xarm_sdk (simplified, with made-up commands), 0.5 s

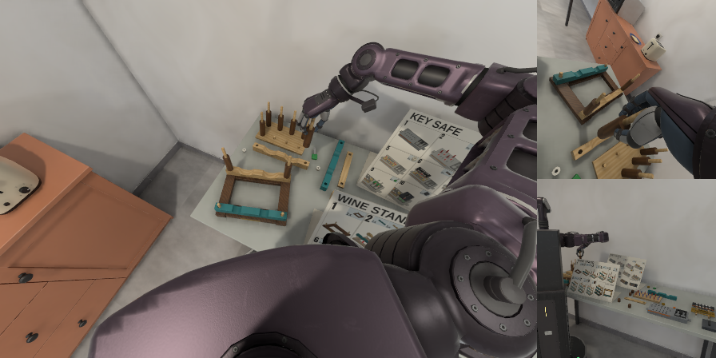R 448 -226 235, 0 0 -100, 11 99 0, 17, tips 13 24 104, 20 54 105, 5 53 105, -9 36 47, -18 35 43. Base. Camera 112 -18 643, 44 -10 -89, -23 -97 0
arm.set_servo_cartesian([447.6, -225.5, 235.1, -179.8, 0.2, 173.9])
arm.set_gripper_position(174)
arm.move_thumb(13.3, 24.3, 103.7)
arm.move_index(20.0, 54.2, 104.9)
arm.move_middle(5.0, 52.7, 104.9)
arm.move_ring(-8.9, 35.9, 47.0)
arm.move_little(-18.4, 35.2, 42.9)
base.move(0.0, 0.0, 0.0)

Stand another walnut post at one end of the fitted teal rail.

arm.set_servo_cartesian([372.3, -181.3, 264.3, -179.9, -0.1, 197.4])
arm.set_gripper_position(22)
arm.move_thumb(14.6, 41.4, 97.5)
arm.move_index(19.0, 44.4, 101.9)
arm.move_middle(4.8, 44.2, 101.5)
arm.move_ring(-9.1, 36.0, 46.7)
arm.move_little(-18.0, 35.2, 43.0)
